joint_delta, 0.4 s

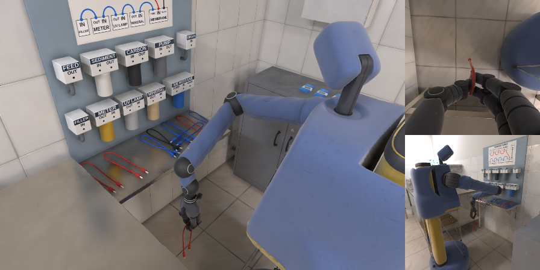R joints 74 8 -112 107 -72 -23 4, 498 114 518, 0 0 -100, -100 -8 0, 0, tips 0 -6 176, 15 7 177, -15 6 177. Torso joints 574. Base. Camera -124 678 1644, 58 -58 -57, -69 -73 4

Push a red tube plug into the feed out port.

R496500498496503497496500t500504498i500497499m500498499 T541 B500500500
